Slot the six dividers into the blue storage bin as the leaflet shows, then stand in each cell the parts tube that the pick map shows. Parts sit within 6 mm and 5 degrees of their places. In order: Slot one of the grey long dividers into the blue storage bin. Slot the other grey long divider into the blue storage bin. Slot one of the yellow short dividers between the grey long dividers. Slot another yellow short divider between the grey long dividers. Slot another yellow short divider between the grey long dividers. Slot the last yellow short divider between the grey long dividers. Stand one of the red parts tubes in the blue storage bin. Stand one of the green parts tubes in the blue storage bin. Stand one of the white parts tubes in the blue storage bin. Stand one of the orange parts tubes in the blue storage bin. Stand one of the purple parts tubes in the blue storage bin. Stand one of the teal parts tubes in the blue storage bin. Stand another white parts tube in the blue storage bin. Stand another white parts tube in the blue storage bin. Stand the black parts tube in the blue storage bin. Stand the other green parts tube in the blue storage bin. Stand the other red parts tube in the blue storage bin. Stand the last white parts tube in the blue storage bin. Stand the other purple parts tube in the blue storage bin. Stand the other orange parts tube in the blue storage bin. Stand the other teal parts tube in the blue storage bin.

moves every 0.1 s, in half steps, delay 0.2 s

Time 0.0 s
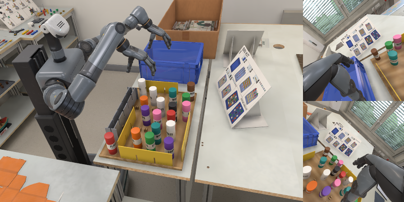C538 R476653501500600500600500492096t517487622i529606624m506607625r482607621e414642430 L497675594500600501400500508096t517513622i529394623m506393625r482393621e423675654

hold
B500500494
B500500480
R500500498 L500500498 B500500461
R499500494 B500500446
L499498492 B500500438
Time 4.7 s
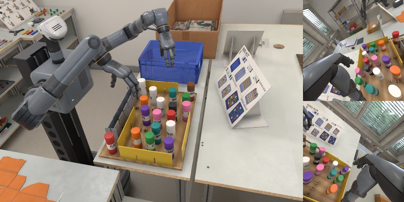C538 R460654467500600500593500463096t517487622i529606623m506607625r482607621e379642418 L505669542501600500471500596096t517512622i529395624m506394625r487460567e453663629

R455514395500518500500 L429548474500552500500t500488501i499512500m500512500
R454514391500518500500 L430550472498560500500t500488500i499511500m500512500
R456514391500518500500 L433548474498564500500t500489500i499511500m500512500
R457514393500520502500 L437546477500566502500t500488500i499511500m500512500
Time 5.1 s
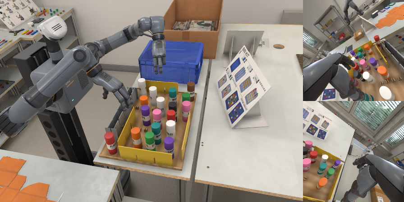C538 R451657446501600500587500451096t517487622i529606623m506607625r482607621e360645414 L491678537501600499507501600071t517497624i527411625m506410625r487460567e453668630

R457514393500520502500 L437546477500566502500t500488500i499511500m500512500e519528475
R456514389500520500500e420498517 L437548475498566502500t500490500i499512500m500512500
R454514389500520500500 L435548475498564502500t500491500i499512500m500512500
R456514389500520500500 L435546475500564502500t500491500i499513500m500512500
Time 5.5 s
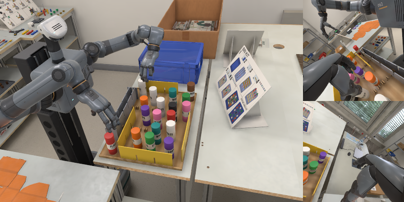C538 R443659425500600501580500440096t517487622i529606623m506607625r482607621e345644415 L479687533500600498548502588045t517485624i526423625m506423625r487460567e456673626

R457514393500518500500 L439544475500564502500t500490500i499506500m500505500e522526455
R457516395500518500500 L439546477500564502500t500493500m500502500
R460514402500518500500 L437546477500564502500t500494499i500505499m500505499r500500499
R468510424498514500500 L435546475500564502500t500499500i500502500m500503500r500500501
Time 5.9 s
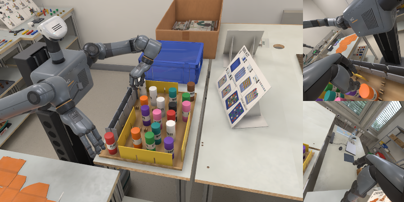C538 R432663398501600501570501428096t517487622i529606623m506607625r482607621e330643421 L463698527498600498587503550021t517473624i525435625m506435625r487460567e462682615

R479506448498510502500 L435546475500564502500t500497499i500502499m500501499r500500501e518512444
R490504474 L433548474500562500500t500490498i500504499m500503499r500500498e517494446
R497502493500502500500 L431550474500560500500t500498500i500499500m500500501r500500499e518484444
L437546477502548502500m500499501e513494447
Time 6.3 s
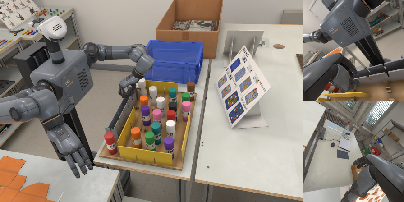C538 R427665386500600501564501423096t517487622i529606623m506607625r482607621e327643422 L450707522496600499599504509015t517469623i525439624m506438624r487460567e465686605

R500498502 L448536481500534502500r500500501e507496457
Re501504496 L468522488500518500500e506490479
L485510495500508500500t500501500e504488490
Le502490498
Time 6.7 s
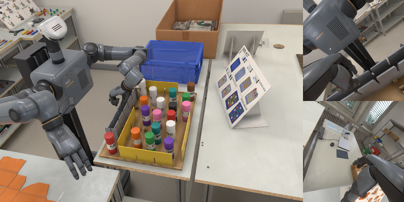C538 R426665386500600501564501423096t517487622i529606623m506607625r482607621e327643422 L437716518495600501597505476014t517468623i525438624m506437625r487460566e468683593

hold
hold
hold
L497518504
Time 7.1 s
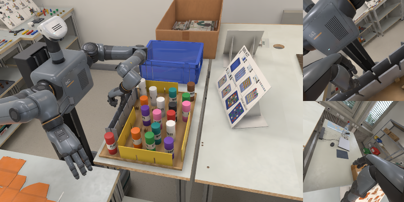C538 R427665386500600501564500423096t517487622i529606623m506607625r482607621e327643422 L437717518495600501596505474015t517469623i525437624m506437625r487460566e468682593

L495534507
L497540506
L500534502
L500520500
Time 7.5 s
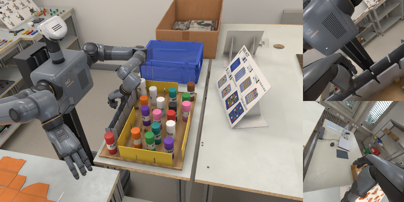C538 R427665386500600501564500423096t517487622i529606623m506607625r482607621e327643422 L436722518495600501597505474015t517469623i525437624m506437625r487460566e467684594

L500508500
hold
hold
Lt500498500i500502500m500503500
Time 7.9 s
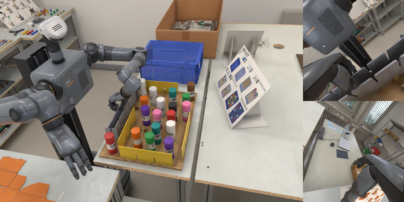C538 R427665386500600501564500423096t517487622i529606623m506607625r482607621e327643422 L436725518495600501597506474015t517468623i525437624m506437625r487460566e467686594

Lt500496500i500504500m500505500
Lt500496500i500504500m500505500
Lt500496500i500505500m500506500
Lt500496500i500505500m500506500
Li500505500m500506500
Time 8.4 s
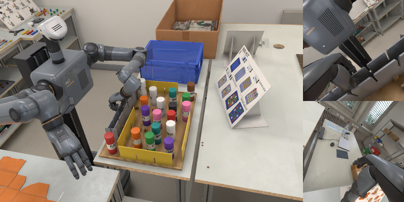C538 R427665386500600501564500423096t517487622i529606623m506607625r482607621e327643422 L436725518495600501597505474007t517465623i525441625m506442625r487460566e467686594

Lt500501500i500505500m500501499
Lt501491497i500504498m500505497r500500499
Lt502480492i499507496m500509494r500500497
Lt503473488i499511494m500513493
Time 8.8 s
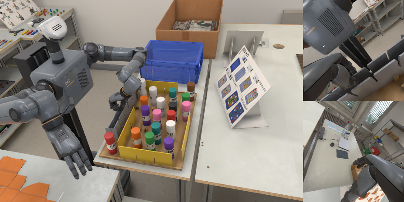C538 R427665386500600501564500423096t517487622i529606623m506607625r482607621e327643422 L436725518495600501597505474002t517464624i524446625m506446625r487460566e467686594

L500494500r500500497
L498474500r500500497
L498448500r500500497
L498416500r500500497
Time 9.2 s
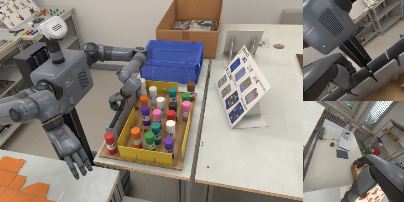C538 R427665386500600501564500423096t517487622i529606623m506607625r482607621e327643422 L436724518495600501596506474000t517461623i524446624m506446624r487460563e467685594

L500392502e509444493
L505382509500496500500r500499497
L511384518500488500500
L527404543500472502500
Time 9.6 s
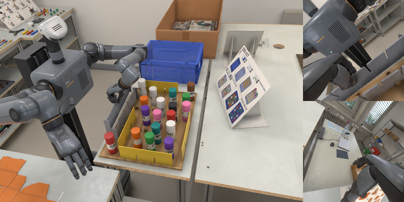C538 R427665386500600501564500423096t517487622i529606623m506607625r482607621e327643422 L436705519495600501597505475000t517461623i524446624m506447624r487460559e469675593

L543428566500456502500r500499499
L548452575500448502500e465468608
L547466571502446502500e456468604
L544474564502444500500
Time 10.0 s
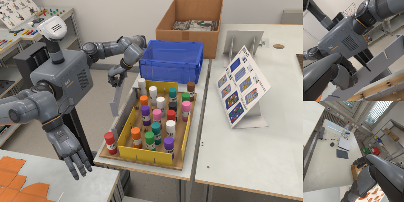C538 R427665386500600501564501423096t517487622i529606623m506607625r482607621e327643422 L443686529495600499600505500000t517461623i524446624m506447624r487458557e464667611

L539478557500444500500
L537482555500446500500
L537484555502446500500
L539486557502446500500
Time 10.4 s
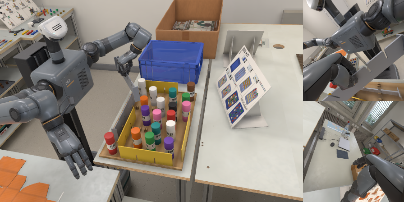C538 R427665386500600501564501423096t517487622i529606623m506607625r482607621e327643422 L452682541495600497593505536000t517461623i524446624m506447624r487458557e455662627

L537488557500446500500
L537488555500446500500
L537488555500446500500
L535490555500446500500
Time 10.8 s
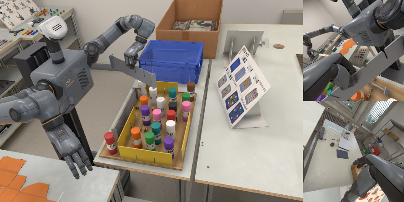C538 R427665386500600501564501423096t517487622i529606623m506607625r482607621e327643422 L461679555496600496567505574000t517461623i524446624m506447624r487458557e433651644

L535490557500446500500
L535490557500444500500e410446503
L535492555500444500500
L535492555500446500500e432472496
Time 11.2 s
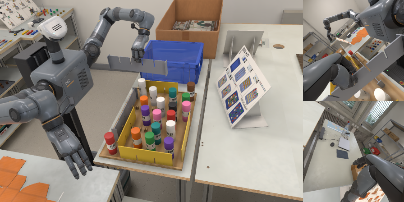C538 R427665386500600501564501423096t517487622i529606623m506607625r482607621e327643422 L469677567498600495531505595000t517461623i524446624m506447624r487458557e412638647

L533494554500446500500e441486498
L533494556500446500500e447496501
L531494556500446500500e453502502
L531496554502444500500e459504503
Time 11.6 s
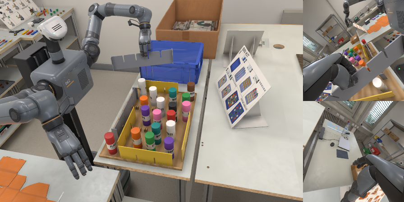C538 R427665386500600501564501423096t517487622i529606623m506607625r482607621e327644422 L476676577500600495495505600000t517461623i524446624m506447624r487458557e402634647

L532496552502444500500e463506504
L532496552500446500500e467506502
L531496554500446500500e471506501
L529496554500444500500e476506500
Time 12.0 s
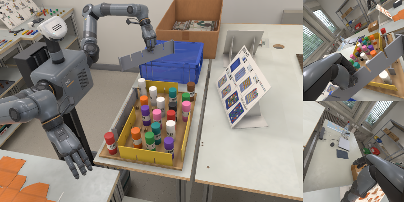C538 R427665386500600501564500423096t517487622i529606623m506607625r482607621e327643422 L484675590502600496450505586000t517461623i524446624m506447624r487458557e391635647

L530496552500446500500e480506501
L530496552500446500500e484500497
L528498551502444500500e489496496
L528498551502444500500e494498497
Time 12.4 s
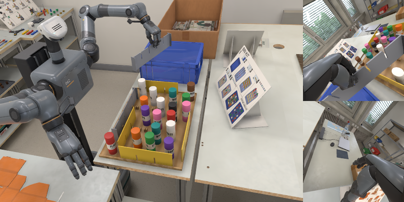C538 R427665386500600501564500423096t517487622i529606623m506607625r482607621e327643422 L491674602504600497419505559000t517461623i524446624m506447624r487458557e386636647

L530498552500444500500e502498498
L530500552500444500500t504476490i499513495m500512494r500499499e508496499
L528500551502446500500e514498500
L528500551502446500500e518494499
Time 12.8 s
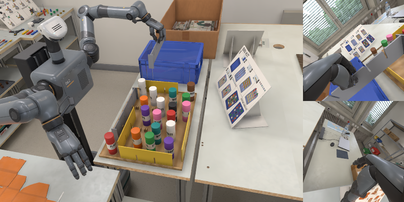C538 R427665386500600501564500423096t517487622i529606623m506607625r482607621e327643422 L498674613505600499402505521000t517461623i524446624m506447624r487458557e386636647

L528500549502444500500
L528500549502444500500
L528500551500444502500
L529502556500444502500
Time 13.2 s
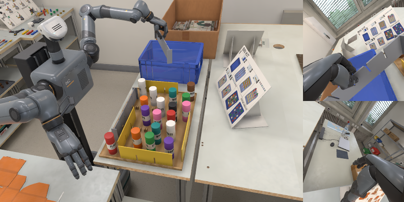C538 R427665386500600501564500423096t517487622i529606623m506607625r482607621e327643422 L503674623505600501401505485000t517461623i524445625m506447624r486457556e390634647

L533506558502444500500
L536508565502446500500
L537512567502448500500
L532522560500456500500
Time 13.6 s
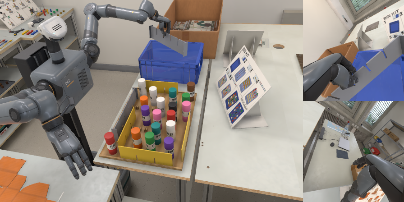C538 R427665386500600501564500423096t517487622i529606623m506607625r482607621e327643422 L511674637504600503419505441000t517461623i524445625m506447624r486457556e402634647

L524526549500466500500
L513522529502482500500
L505512509502494500500
L500504500
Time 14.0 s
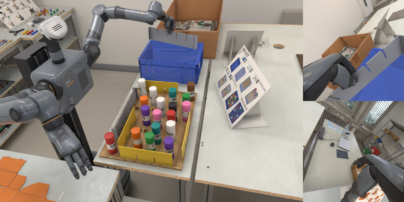C538 R427665386500600501564500423096t517487622i529606623m506607625r482607621e327643422 L517679649503600504440505420000t517461623i524445625m506447624r486457556e411638647

hold
hold
hold
L500518498505512497500
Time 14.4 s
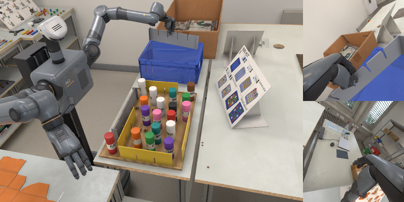C538 R427665386500600501564500423096t517487622i529606623m506607625r482607621e327643422 L518680649503600505441505420000t517461623i524445625m506447624r486457556e411638647

L501538494507522493500
L499546494505514493500
L499546496501500496500
L499544496500482500500
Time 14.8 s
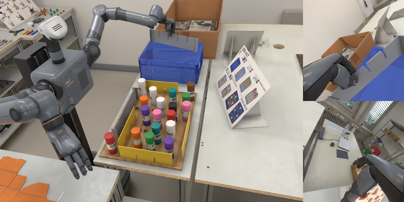C538 R427665386500600501564500423096t517487622i529606623m506607625r482607621e327643422 L518685649506600508434510426000t517461623i524445625m506447624r486457556e408636647

L499544496500470500500
L501542494500464500500
L499544494500464500500
L499556496500472500500
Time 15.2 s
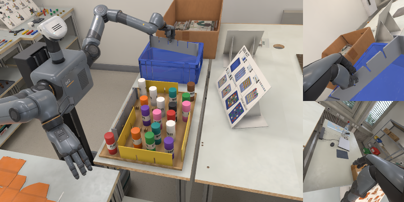C538 R427665386500600501564500423096t517487622i529606623m506607625r482607621e327643422 L517695648506599509445510417000t517461623i524445625m506447624r486457556e413640647

L498570498500484500500i499514493m500511494
L500582500500492500500
L500582500
L500566500
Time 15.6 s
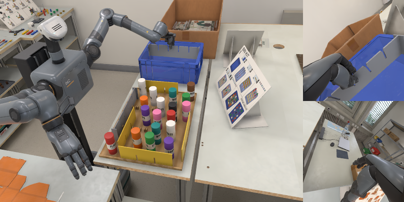C538 R427665386500600501564500423096t517487622i529606623m506607625r482607621e327643422 L517706647504599510461510409000t517461623i524445624m506447624r486457556e419644648

L500544500
L500524500
L500508498
hold
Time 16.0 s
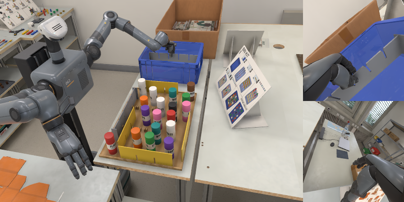C538 R427665386500600501564500423096t517487622i529606623m506607625r482607621e327643422 L517722647504599509462510408000t517461623i524445624m506447624r486457556e422649648

hold
hold
L500508500500500502500
L500520500
L500524500502500502500
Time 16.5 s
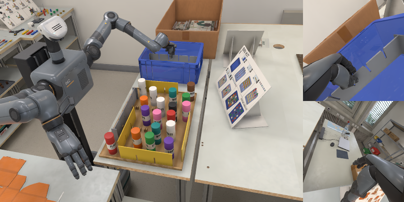C538 R427665386500600501564500423096t517487622i529606623m506607625r482607621e327643422 L517722647504599509462510408000t517461623i524445624m506447624r486457556e423650649

L500522500
L498512500
hold
hold
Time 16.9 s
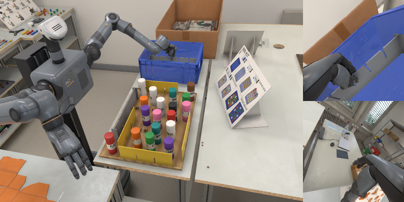C538 R427665386500600501564500423096t517487622i529606623m506607625r482607621e327643422 L517727647503599510461510408000t517461623i524445624m506447624r486457556e424652649

L500502500
Lt502482493i499510496m500508496
Lt501494498i500504499m500503499
Lt500501500i500499500m500499500
Lt500501500i500499500m500499500
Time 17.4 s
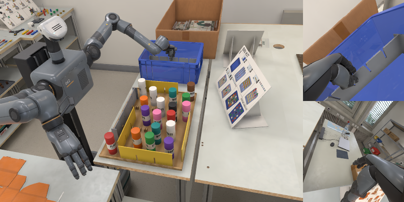C538 R427665386500600501564500423096t517487622i529606623m506607625r482607621e327643422 L517727647503599510461510408000t517461623i524445624m506447625r486457556e424652649

Lt500502500i500498500m500498500
Lt500502500i500498500m500498500
Lt500506500i501495500m500493500r500501502
L500500500r500501505
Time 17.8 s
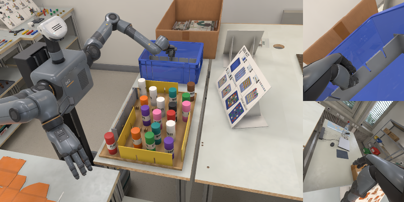C538 R427665386500600501564500423096t517487622i529606623m506607625r482607621e327643422 L517727647503599510461510408004t517464623i524442625m506444625r486457556e424652649

Lr500501505
Lr500501505
L500496500r500501505
L500476500r500501504
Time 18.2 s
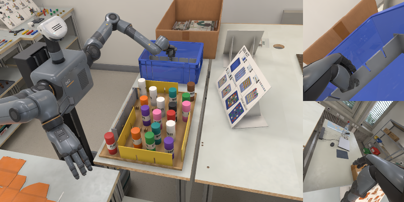C538 R427665386500600501564500423096t517487622i529606623m506607625r482607621e327643422 L517727647503599510461510408014t517469623i525438625m506438625r487458562e424652649

L498450498r500501503
L495420491498508500500
L496400479498520500500
L493410460500538502500r500500501
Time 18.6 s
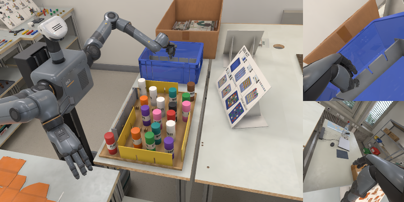C538 R427665386500600501564500423096t517487622i529606623m506607625r482607621e327643422 L517717646503600509459510409014t517469623i525438625m506438625r487460566e421647648

L491434446502556502500e450458495
L491458444502562502500
L491472448502564502500
L490482450502566502500
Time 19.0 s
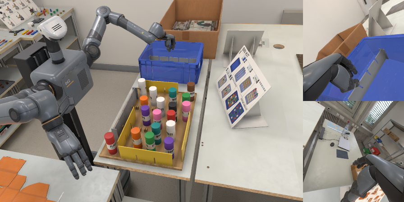C538 R427665386500600501564500423096t517487622i529606623m506607625r482607621e327643422 L515702635505599509429510430014t517469623i525438625m506438625r487460567e411638647

L490484452502564502500
L490486452502564502500
L488490451502564502500
L486492451500564500500
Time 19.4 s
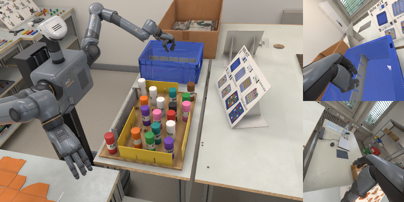C538 R427665386500600501564500423096t517487622i529606623m506607625r482607621e327643422 L513699625506600508404508472014t517469623i525438625m506438625r487460567e402633646

L486492451500564500500
L484494449502564500500
L483496448502564500500
L481498446502566500500
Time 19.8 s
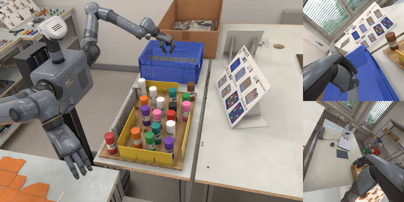C538 R427665386500600501564500423096t517487622i529606623m506607625r482607621e327643422 L509697613509599505402507520014t517469623i525438625m506438625r487460567e398632646

L479498446502566500500
L475498443502566500500
L473498443502564498500
L471500442502564498500
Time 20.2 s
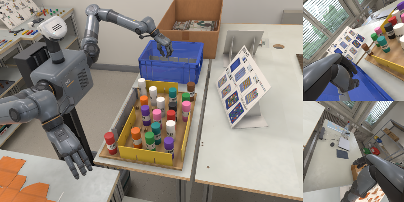C538 R427665386500600501564500423096t517487622i529606623m506607625r482607621e327643422 L504696602511599502423507564014t517469623i525438625m506438625r487460567e399638649

L469500442502566500500
L469500442502566500500
L468502440502564498500
L464502439500564498500
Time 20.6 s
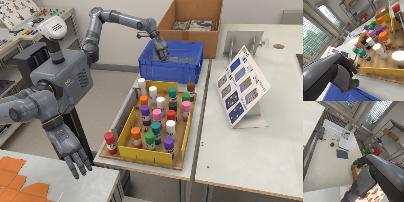C538 R427665386500600501564500423096t517487622i529606623m506607625r482607621e327643422 L498696589512599498462507592014t517469623i525438625m506438625r487460567e405642650

L460502438500566498500
L460502438500566498500
L460504438500564498500
L458504436500564498500
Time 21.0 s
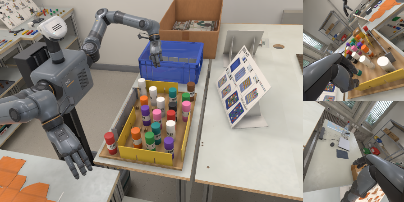C538 R427665386500600501564500423096t517487622i529606623m506607625r482607621e327643422 L491696578513599493504507600014t517469623i525438625m506438625r487460567e412644650

L454504435500566498500
L452506435500564498500
L452506435498562498500
L451508433498564498500
